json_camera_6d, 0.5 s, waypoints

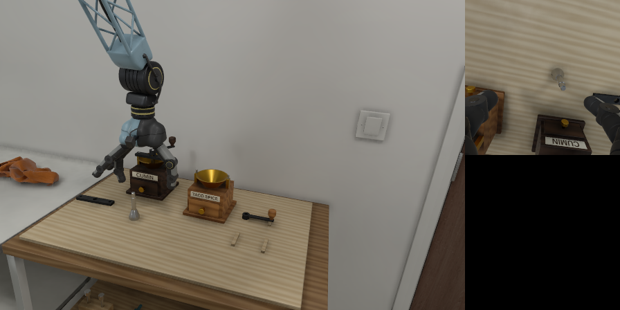R -240 65 931, -6 93 36, -99 -11 13, 120, tips 0 -74 176, 30 124 157, 0 69 178, -30 121 160. Camera 550, 6 -93 -36
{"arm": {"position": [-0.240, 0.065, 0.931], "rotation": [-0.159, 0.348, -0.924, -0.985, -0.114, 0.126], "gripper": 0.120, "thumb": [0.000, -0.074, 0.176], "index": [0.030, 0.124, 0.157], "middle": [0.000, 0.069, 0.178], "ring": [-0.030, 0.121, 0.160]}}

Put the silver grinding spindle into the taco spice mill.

{"arm": {"position": [-0.276, 0.077, 0.939], "rotation": [-0.121, 0.346, -0.930, -0.990, -0.104, 0.090], "gripper": 0.086, "thumb": [0.000, -0.061, 0.176], "index": [0.030, 0.125, 0.157], "middle": [0.000, 0.047, 0.178], "ring": [-0.030, 0.125, 0.157]}}
